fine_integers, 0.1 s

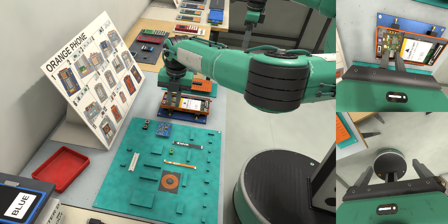R 439 -105 959, 0 0 -100, 0 -100 0, 110. L 622 280 841, 0 -1 -100, -99 -16 0, 17. Base. Camera 423 982 1406, 23 -73 -64, -94 -34 6
43918,-10482,95897,31397,2,-28,11000,62230,27975,84110,23839,-20362,127,1674,0,0,0

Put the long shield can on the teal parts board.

43955,-10500,95874,31400,4,-17,11000,62238,27986,84091,23837,-20357,124,0,-10,-6,0
